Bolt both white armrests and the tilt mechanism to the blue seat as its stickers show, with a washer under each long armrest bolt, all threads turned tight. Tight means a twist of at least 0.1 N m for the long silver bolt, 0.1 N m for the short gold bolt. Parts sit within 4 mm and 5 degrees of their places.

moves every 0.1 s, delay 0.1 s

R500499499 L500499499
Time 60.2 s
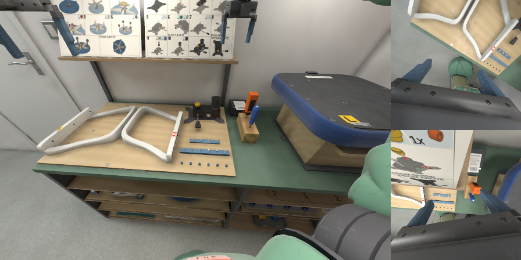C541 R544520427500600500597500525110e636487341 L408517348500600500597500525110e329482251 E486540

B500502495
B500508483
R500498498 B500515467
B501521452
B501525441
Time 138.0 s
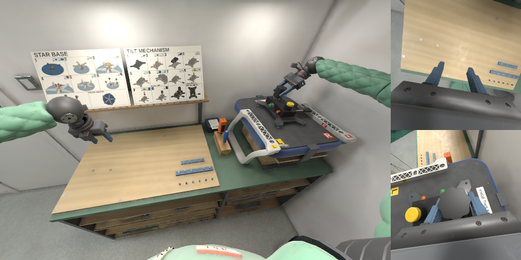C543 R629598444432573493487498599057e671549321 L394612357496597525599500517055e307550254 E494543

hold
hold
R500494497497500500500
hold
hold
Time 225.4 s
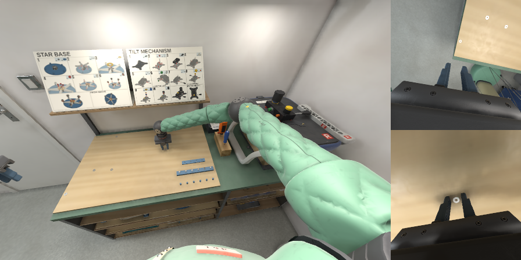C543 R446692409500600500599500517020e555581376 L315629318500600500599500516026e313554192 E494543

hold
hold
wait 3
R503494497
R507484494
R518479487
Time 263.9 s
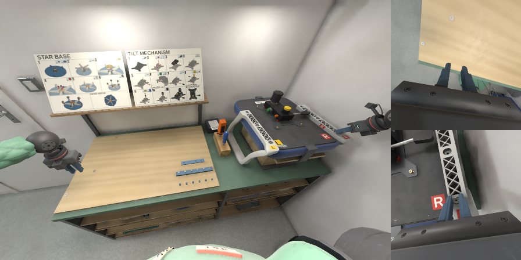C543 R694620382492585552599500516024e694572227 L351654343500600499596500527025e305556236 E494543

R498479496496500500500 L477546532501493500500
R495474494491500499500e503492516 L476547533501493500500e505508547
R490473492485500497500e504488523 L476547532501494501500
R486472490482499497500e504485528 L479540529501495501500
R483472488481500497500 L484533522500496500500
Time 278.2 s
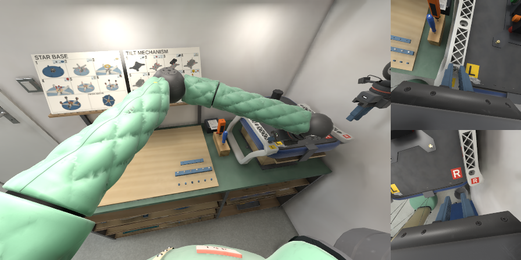C543 R676592370500600500599500516024e693559246 L593617364491585552599500516014e475547361 E494543

hold
hold
L499502500
L498505501
L498505500
L499503499
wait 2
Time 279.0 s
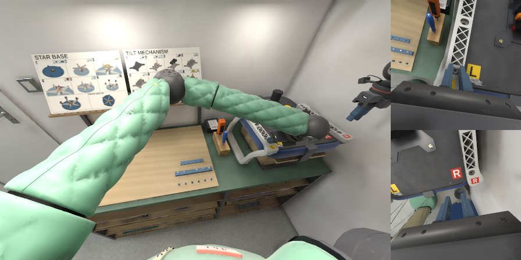C543 R676592370500600500599500516024e693559246 L593620364491585552599500516014e475548361 E494543

L499499499
hold
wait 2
L499498499500500500511
hold
L499498498
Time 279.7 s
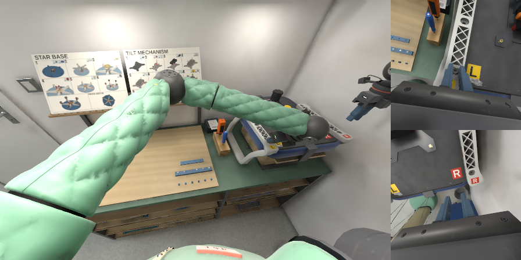C543 R676592370500600500599500516024e693559246 L593620365491585552599500516014e475548361 E494543

hold
hold
hold
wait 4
L496493499
L491483498500499500500
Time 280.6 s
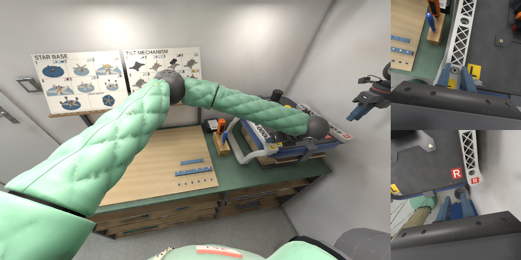C543 R676592370500600500599500516024e693559246 L593620364491585552599500516025e475548361 E494543

L476481497499499499500e484492504
L456488496497499499500e463497509
L440497496497498499500e448504511
L434506495497498499500e444506509
L432514495496498499500e443511506
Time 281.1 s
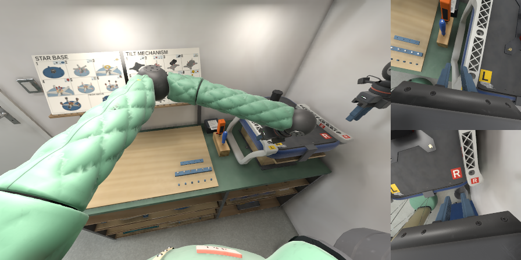C543 R676592370500600500599500516024e693559247 L573615363492587549598499518025e452546365 E494543

L432516495496498499500e440512504
Re500496506 L434518495496498500500e441513501
L433519494496498500500e439514498
L433521494496498499500e439514493
L432518495496498499500
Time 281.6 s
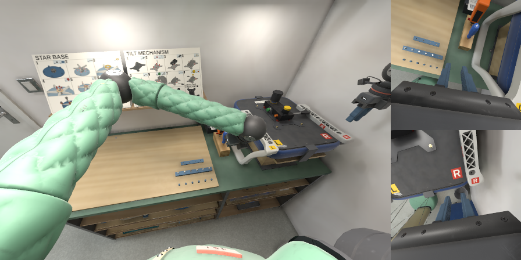C543 R677592370500600500599500516024e694559246 L537625361492590542598499521025e417551364 E494543

L433520495496498499500
L434520495496498499500e438511482
L435519495496498500500e440508479
L436518495496498500500e440508475
L436519495496498499500e439508470
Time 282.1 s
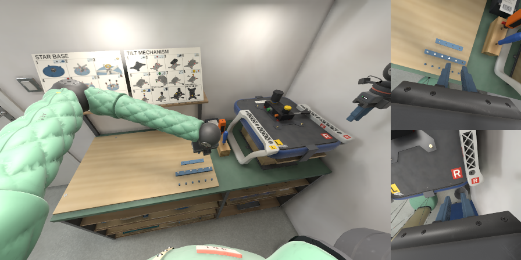C543 R677592370500600500599500516024e695559246 L502636359492593536597498525025e381557353 E494543

L435519495497498499500e437508465
L434520494496498499500e440507461
L433520493496498499500e442504457
L435518494496498499500e445504454
L435518493496498499500e447503450
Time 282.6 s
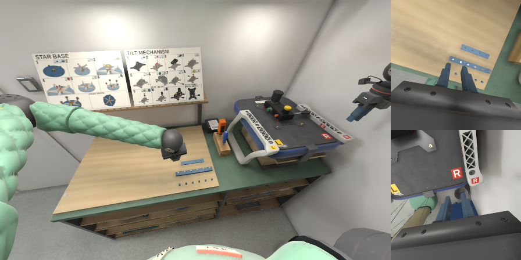C543 R677592370500600500599500516024e695559246 L467647356494596529596498528025e346559329 E494543

L436518492496498499500e452500449
L434518491496498499500e455500445
L435517489496498499500e458499443
L434515488497498499500e462497441
L434515487497498499500
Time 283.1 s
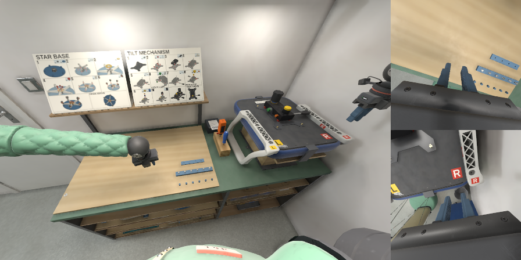C543 R678592371500600500599500516024e695559247 L432658352495598521595498532025e321559297 E494543

L434515486496498499500
L436515486496498499500e478498445
L434516486496498499500e481497445
L434515486496498499500e484498446
L435515485496498499500e487498449
